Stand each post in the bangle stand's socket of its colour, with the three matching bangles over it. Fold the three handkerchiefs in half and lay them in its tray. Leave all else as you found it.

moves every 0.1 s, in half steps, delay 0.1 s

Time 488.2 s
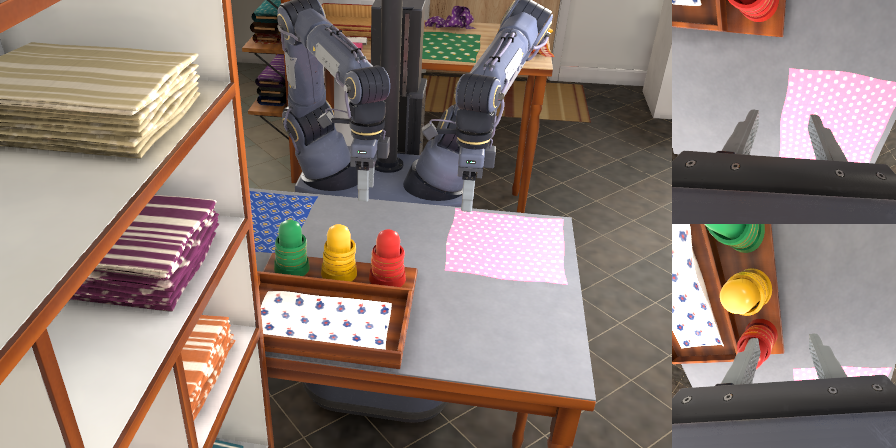C533 R515690568499600494521506598056e481620641 L567691557499600495521505598056e602620630

R581536533503500498500 L581534533
R581538529 L579538530
R581540529502500499500 L580540531502500499500
R582540530502500499500 L582540530
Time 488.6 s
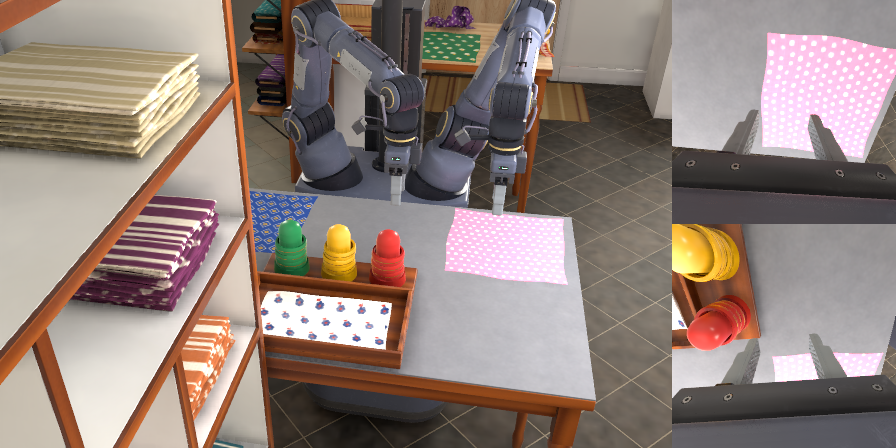C533 R533698575500600496521504598056e489622640 L584698564499600497521504598056e606619639

R581538529502500499500 L581538529502500499500
R579538527502500499500 L581538529503500498500
R578540528502500499500 L579538530
R578542528502500499500 L579540530502500499500
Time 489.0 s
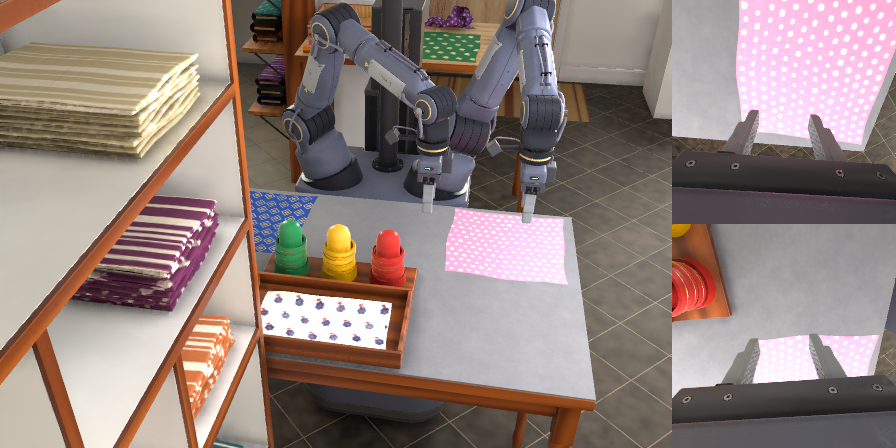C533 R551707581500600498521502598056e500625637 L602707570500600498521502598056e607619643

R576542529502500499500 L575542528503500500500
R566552522502500499500 L564552524
R552564518 L550564519
R526564510 L527564512
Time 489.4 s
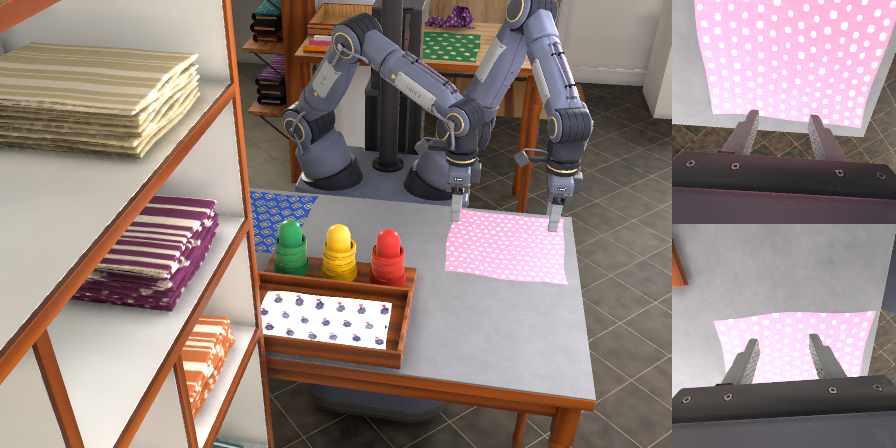C533 R567717586500600500521500598056e512631635 L618717575499600500521500598056e608619642

R508558507e515520481 L509558505
R500548503 L500548503
R498538501 L498536501
R498518501 L500518503
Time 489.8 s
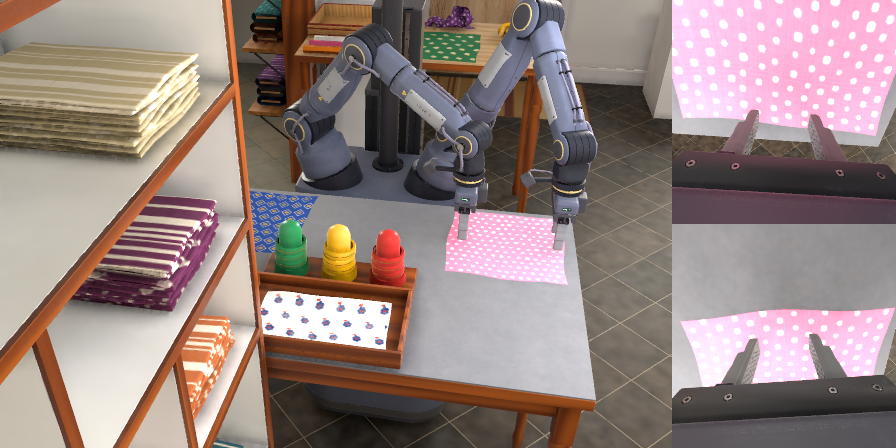C533 R570729587500600500521500598056e516635632 L622730576500600500521500598056e610621636

hold
hold
L498496501
hold
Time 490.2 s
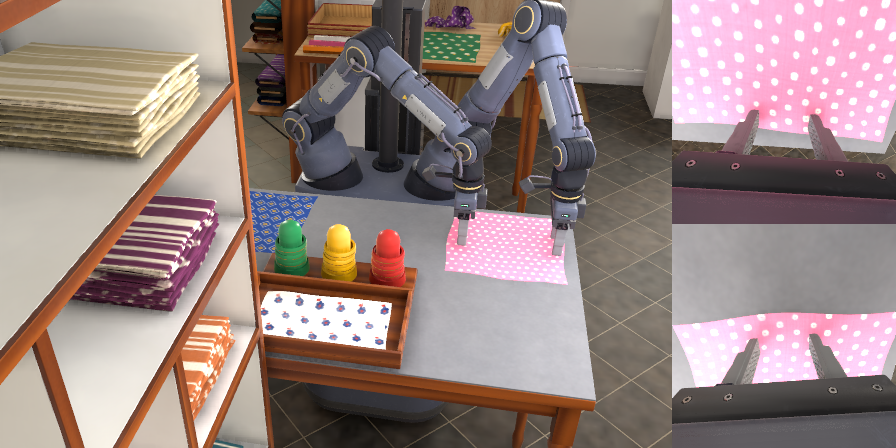C533 R570732587500600500521500598056e517636631 L622732576500600500521500598056e610622634

hold
L497498502
L496498501
hold
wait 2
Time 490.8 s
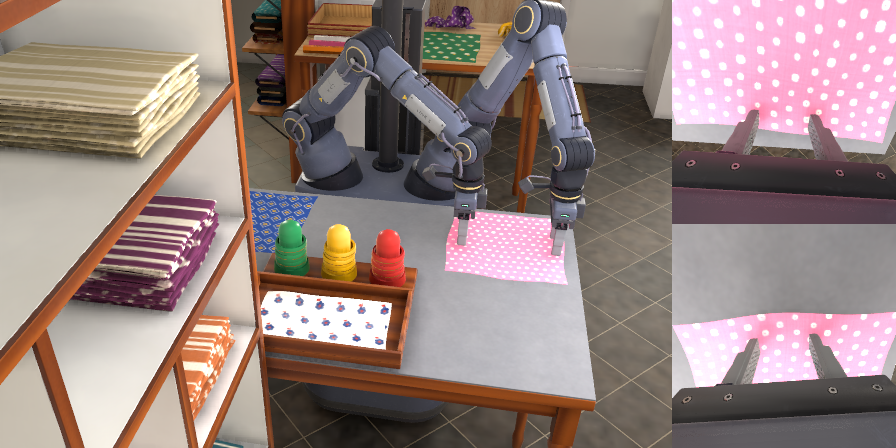C533 R570732587500600500521500598056e517636631 L621732576500600500521500598056e610622634

R497502502 L500500503
R497508502 L500506503
R498512501 L498510501
R500510503 L498508501
R500506503 L498504501
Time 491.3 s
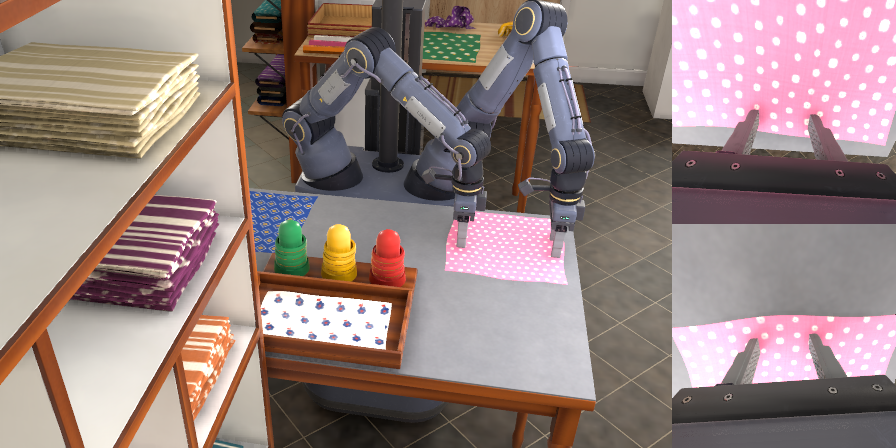C533 R570734587500600500521500598056e517636631 L621734576500600500521500598056e611622633

R500506503 L500504503
hold
hold
R498504501500500500490 L500504503502500499490
R498504501500500500490 L500504503502500499490
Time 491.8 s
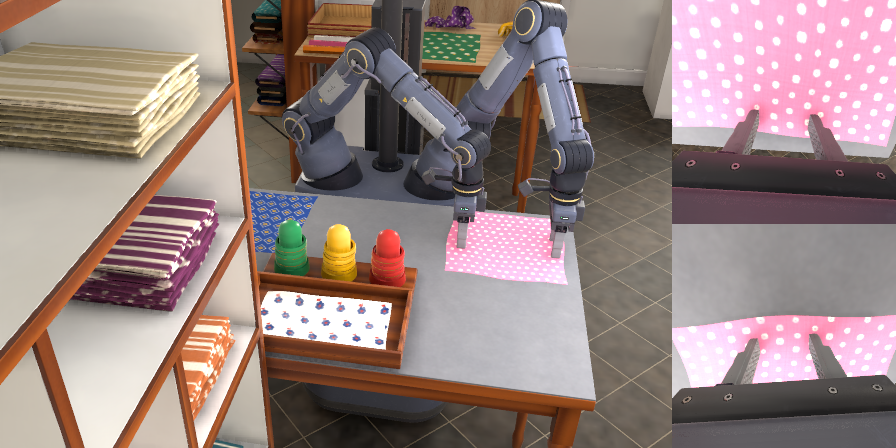C533 R570734587500600500521500598056e518637631 L621734576500600500521500598056e611622633

R498504501500500500490 L500504503500500500490
hold
R498504504 L500502503
hold
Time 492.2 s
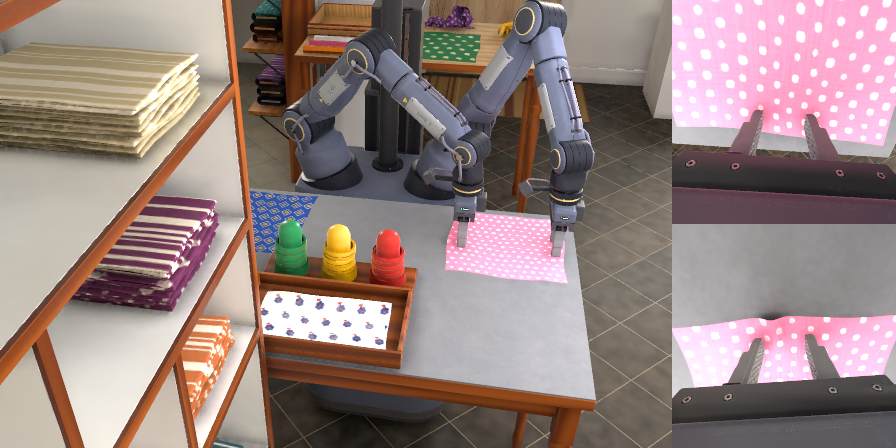C533 R570734587500600500521500598047e518637631 L621734576500600500521500598047e611622633

R498504504500500500493 L497502502500500500493
hold
L498504504
hold
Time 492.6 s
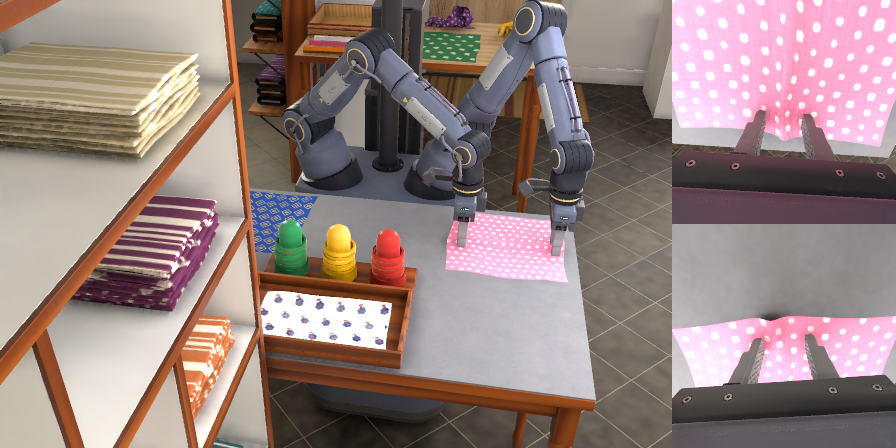C533 R570734587500600500521500598043e518637631 L621734576500600500521500598041e611622633

hold
L498502501
R498504501500500500492 L498502501501500502492
hold
L498504504
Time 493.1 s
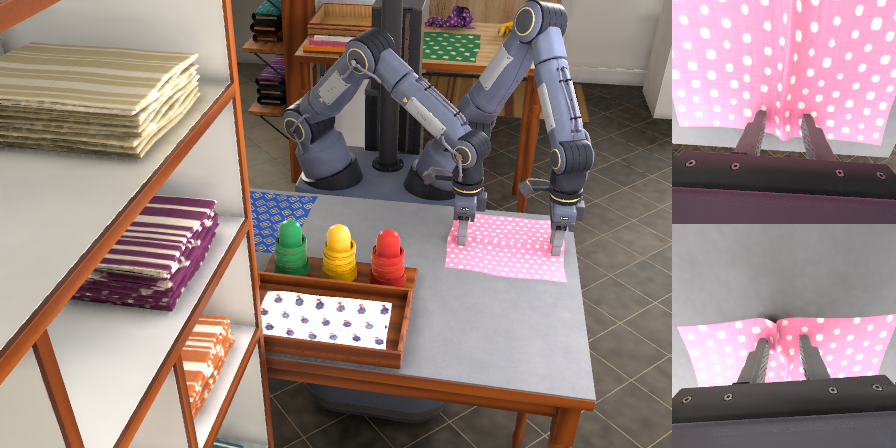C533 R570734587500600500521500598033e518637631 L621734576500600500521500598040e611622633

hold
L498504504502500499500
hold
R497504502500500500493 L498502504500500500493
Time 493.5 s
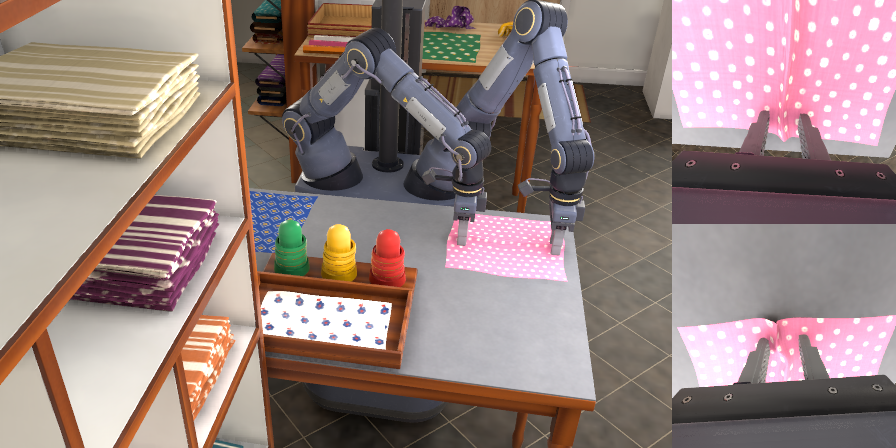C533 R570734587500600500521500598033e518637631 L621734576500600500521500598033e611622633

hold
L498504504
R498504501500500500504
hold
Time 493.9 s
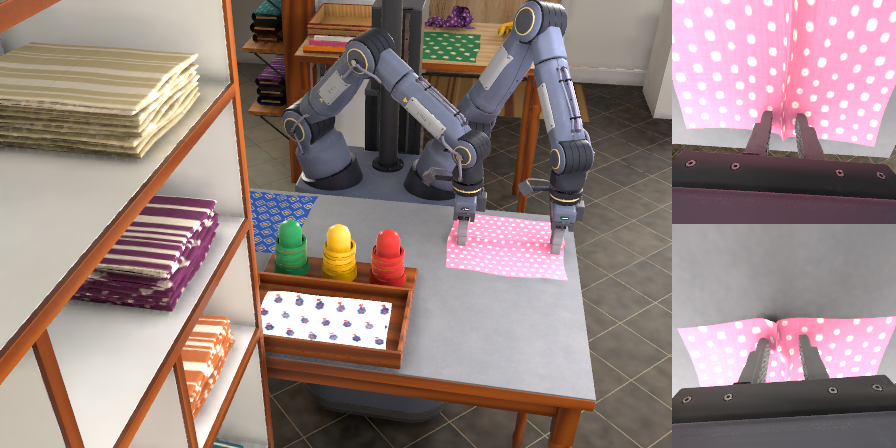C533 R570734587500600500521500598027e518637631 L621734576500600500521500598026e611622633

hold
R498504504500500500492 L500504503501500502493
hold
L498504504502500499493
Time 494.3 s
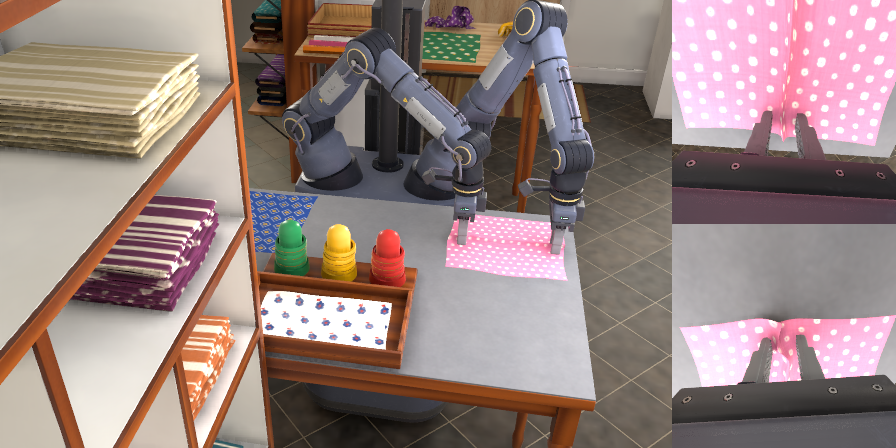C533 R570734587500600500521500598027e518637631 L621734576500600500521500598026e611622633

hold
hold
R498506501
R498504501500500500492 L498502504500500500490
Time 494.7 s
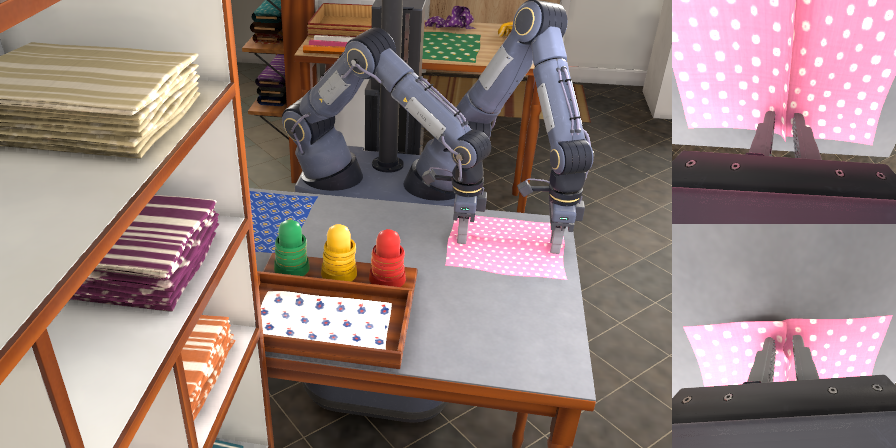C533 R570734587500600500521500598019e518637631 L621734576500600500521500598020e611622633

hold
L500504503
hold
hold
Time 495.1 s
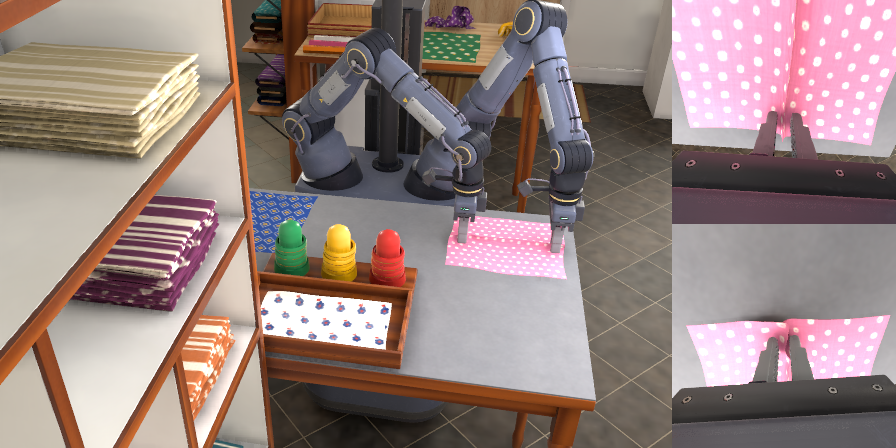C533 R570734587500600500521500598012e518637631 L621734576501600500521500598011e611622633

R498506504 L498504504501500502503
R498506504500500500494 L498504504501500502494
R498504504500500500494 L498504504500500500495
R498504504500500500494 L498504504500500500495
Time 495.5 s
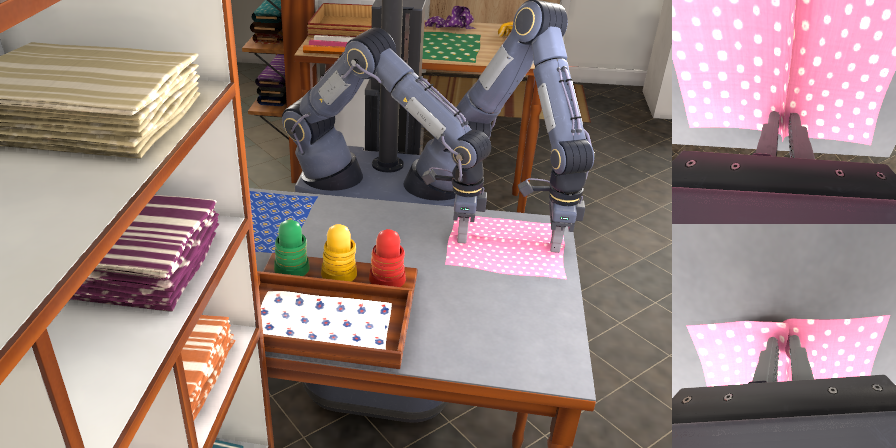C533 R570734587500600500521500598012e518637631 L621734576500600500521500598011e611622633

L498502504500500500493
L500504503502500499493
L498504501502500499495
hold
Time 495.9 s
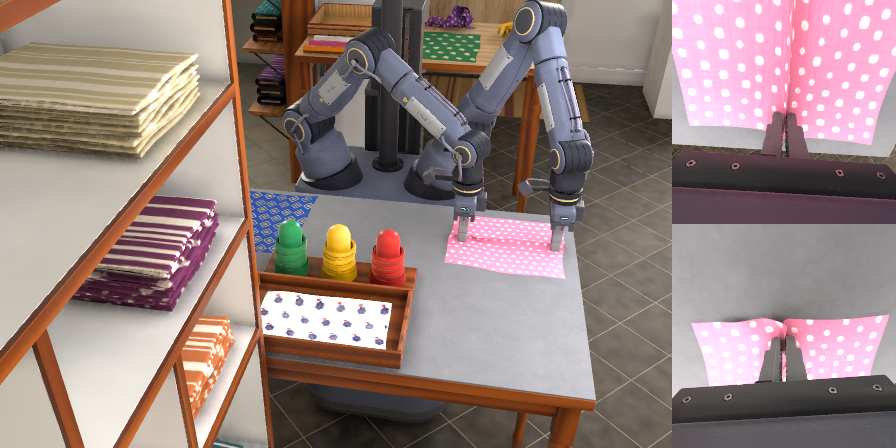C533 R570734587500600499521500598004e518637631 L621734576501600500522500598004e611622633

hold
R497506502
hold
R497504502 L500502503
hold
L500504503
hold
